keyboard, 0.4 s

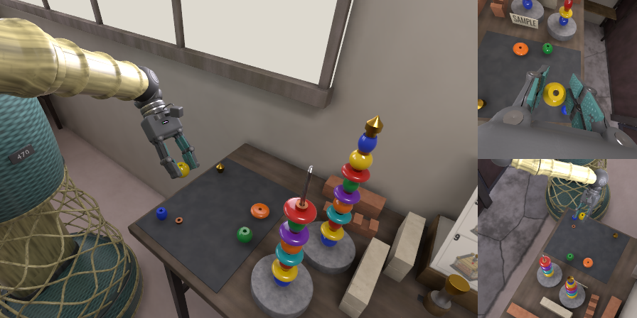R -132 433 518, 46 75 -47, -71 -1 -70, 40. Camera 605, 2 61 79, 100 -3 0

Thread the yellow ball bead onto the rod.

> d42 r78 s38 x6
